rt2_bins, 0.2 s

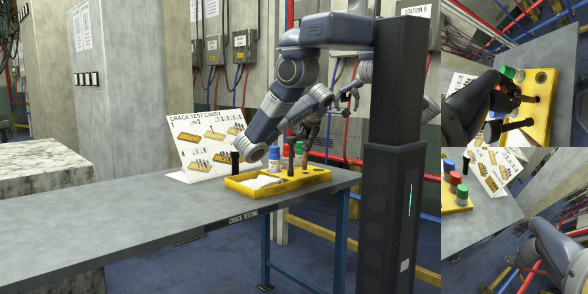R 335 -400 264, 0 1 -100, 86 51 1, 56, tips 15 11 124, 24 82 125, 7 82 126, -10 40 66, -22 39 59. L 244 -31 142, 18 19 -97, -69 72 1, 5, tips 15 -37 124, 24 -55 125, 6 -59 125, -10 -43 56, -22 -42 51. Base. Camera -662 1014 420, 80 -56 -20, -58 -82 -2

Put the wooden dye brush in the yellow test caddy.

0 128 128 128 128 128 128 107 128 128 128 128 128 128 128 128 128 128 128 128 128 128 128 127 129 124 116 135 128 255 128 128 128 128 128 128 128 128 128 128 128 128 128 128 128 128 128 128
